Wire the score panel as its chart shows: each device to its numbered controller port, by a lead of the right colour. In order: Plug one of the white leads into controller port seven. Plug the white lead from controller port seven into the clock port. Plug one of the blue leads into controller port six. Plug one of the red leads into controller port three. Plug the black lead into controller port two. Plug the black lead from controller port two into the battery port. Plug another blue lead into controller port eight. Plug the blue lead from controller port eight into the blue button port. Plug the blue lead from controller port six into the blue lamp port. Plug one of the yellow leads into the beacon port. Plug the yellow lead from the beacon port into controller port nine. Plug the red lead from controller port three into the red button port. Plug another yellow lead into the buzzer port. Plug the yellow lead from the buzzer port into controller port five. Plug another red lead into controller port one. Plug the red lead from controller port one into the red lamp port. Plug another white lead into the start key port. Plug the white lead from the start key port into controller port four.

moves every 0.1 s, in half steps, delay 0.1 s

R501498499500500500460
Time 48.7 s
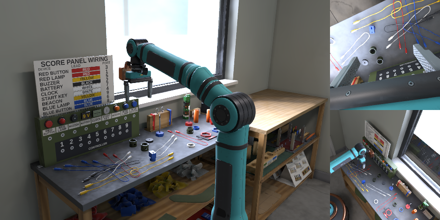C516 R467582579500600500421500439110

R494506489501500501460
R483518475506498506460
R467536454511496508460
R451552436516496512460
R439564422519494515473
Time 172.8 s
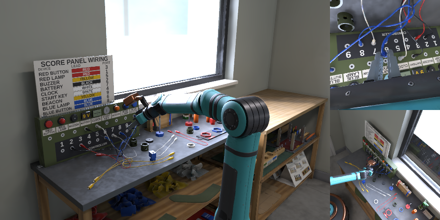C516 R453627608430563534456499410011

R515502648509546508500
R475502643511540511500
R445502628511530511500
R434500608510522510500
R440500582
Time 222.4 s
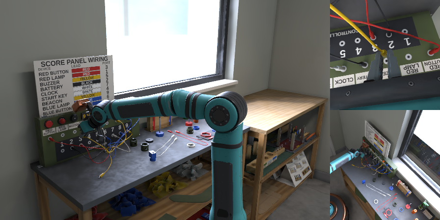C516 R396629581442566548436500424011

R478494526504508504500
hold
R497496506
hold
hold
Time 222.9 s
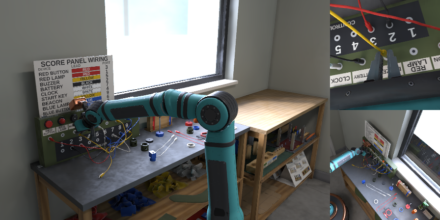C516 R391628586444563554430500428011

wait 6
R499494504
R490494510499500499500
R485494516
R482496519
R482496519
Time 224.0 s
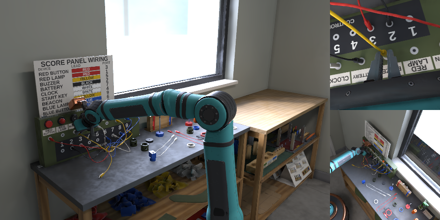C516 R389628588445563554430500428011

R485498519
R486498517
hold
R496498507
R504498499
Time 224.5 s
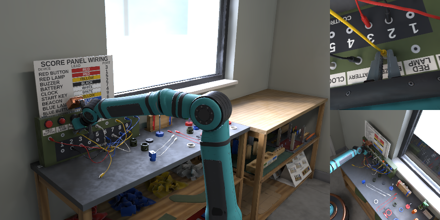C516 R387628590445564553430500428011

R506498497
hold
hold
hold
R504496499500500500514
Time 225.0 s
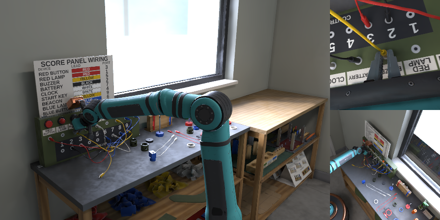C516 R387628590444563554430500428011

hold
R504496499
hold
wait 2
R518490484500498500500
R535482470499494499500
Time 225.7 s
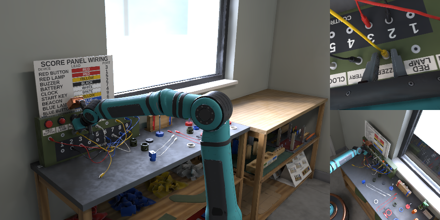C516 R388628590444563554430500428025

R550478454496482496500
R554480450493472493500
R547488457491462489500
R538498464490454487500
R532508470493450487500
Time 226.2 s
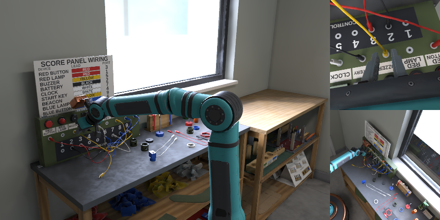C516 R395625583441566546439500421025

R532514470493448490500
R533520466494448492500
R539522463496448493500
R543526458499446496500
R546530455500446497500
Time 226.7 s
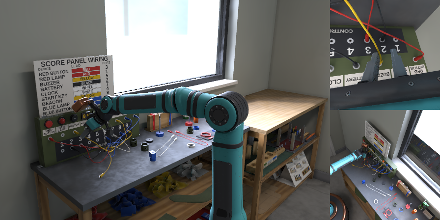C516 R402629576435573521470500405025

R549532453499446499500
R550534451500446500500
R552536450499446501500
R554536450499446501500
R553536448499446501500
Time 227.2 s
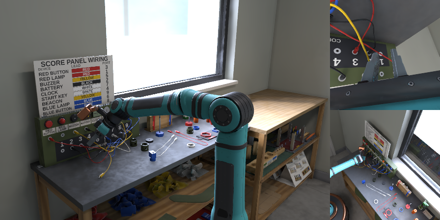C516 R410635567432573497504500400025

R554536450499446504500
R553536451499446504500
R552534453497448506500
R549532455496448507500
R545532457494448509500
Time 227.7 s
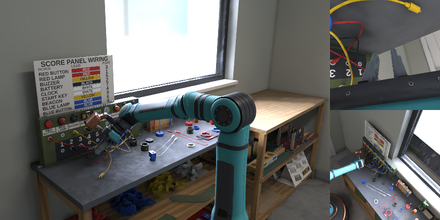C516 R420642558434571474537500407025

R542528463493448510500
R539526465492448509500
R536524468490448510500
R532522473489450511500
R527518476487454510500
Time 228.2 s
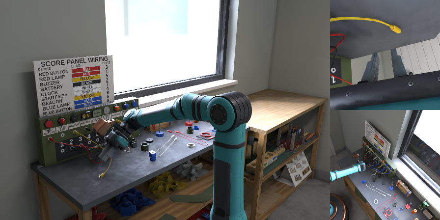C516 R426647552441566453562500422025

R521514481487458510500
R515510487487468507500
R511506491492476506500
hold
hold
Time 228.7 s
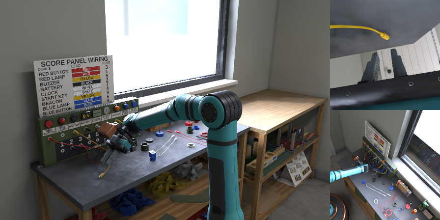C516 R430650549451558434581500441025

hold
hold
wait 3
R500500497
hold
hold
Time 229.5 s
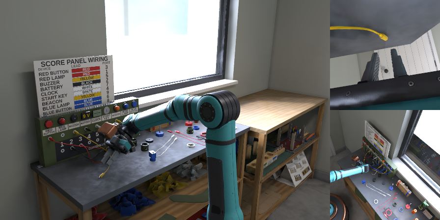C516 R430650549453557433582500442025

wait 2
R493508487500498500500
R484522476
R478540468
R480554469500498500500
R487552479
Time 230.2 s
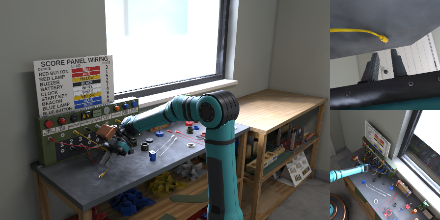C516 R428653546453557433582500443025

R494542489
R499524496
hold
hold
R501500499500500500475
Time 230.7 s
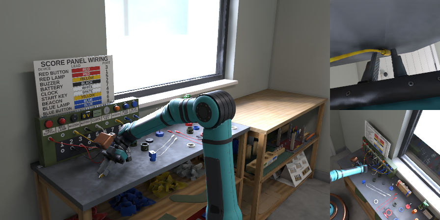C516 R426661544454557432583500444025

hold
hold
hold
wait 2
R503476503500504500500
R507454507501512499500
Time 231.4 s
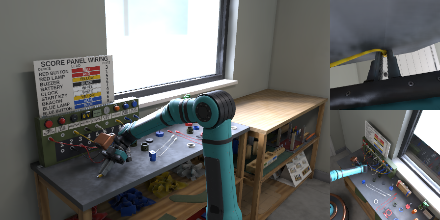C516 R426661544454557432582500443011

R512438514503526497500
R517434517506538497500
R517444520507548496500
R519452521506554494500
R517460522506556494500
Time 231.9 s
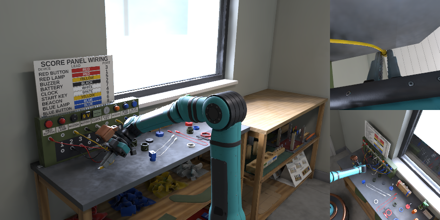C516 R429650547442560446568499427010

R516466524504556496500
R516470527504556496500
R516470529503556497500
R517470534501556499500
R518472537503556500500
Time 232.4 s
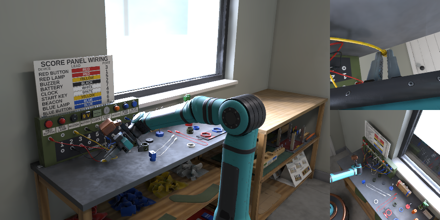C516 R431645551429563467541499409010

R518472539501556501500
R518472542501556501500
R515474545501558501500
R513474546501558501500
R511476549501558504500
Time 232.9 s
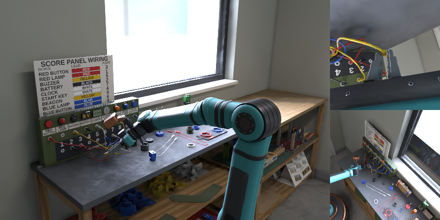C516 R434641559422563494506499400011

R508478552503556506500
R502482555503556506500
R497484558503556506500
R488488564504556507500
R481492568504556510500
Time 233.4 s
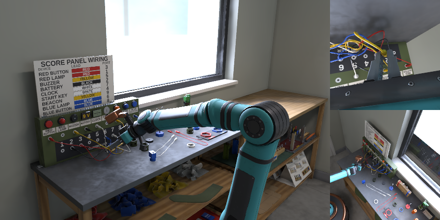C516 R435637569424561523471499404011

R474498570507552510500
R470502571509548511500
R466504567509542511500
R464506560509534511500
R464508551507526510500
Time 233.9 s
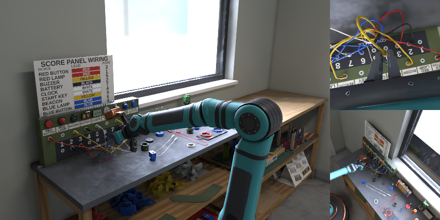C516 R430638582432555548442500419011

R464510543507520510500
R467512537507514507500
R469514532507510507500
R474512527507508504500
R478512523507506504500
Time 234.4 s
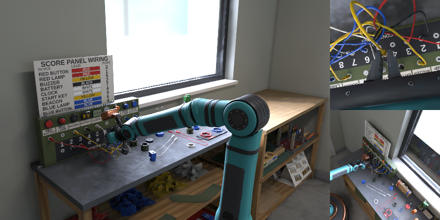C516 R423640591436549559433500426011

R482510519507504501500
R485508516507502501500
R488508516508502500500
R488510516511502500500
R488512519514502497500
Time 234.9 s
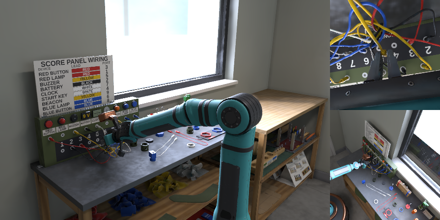C516 R420643594437547562431503427011

R486514520518502495500
R481516526527500493500
R478520531535498487500
R478520543538498487500
R481518554537496485500
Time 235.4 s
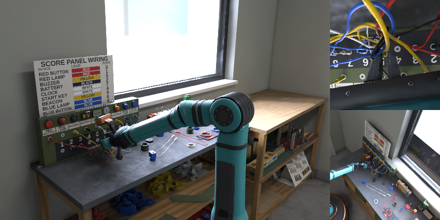C516 R416647600440539569432520430011

R485514555527496490500
R489508551
R493504535
R497500520503500500500
hold
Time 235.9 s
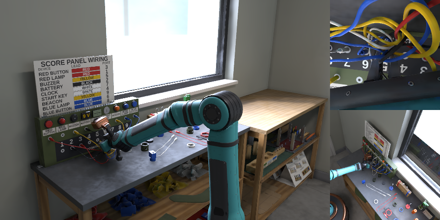C516 R414649608440534573434531431011

hold
hold
R496498507
R492498511
R488498516
R486494514
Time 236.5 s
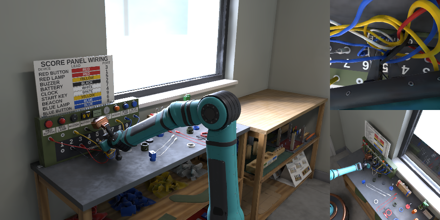C516 R413649610440534573434531432011

R487484507
R490474502
R493472499
R494476500
R492488506
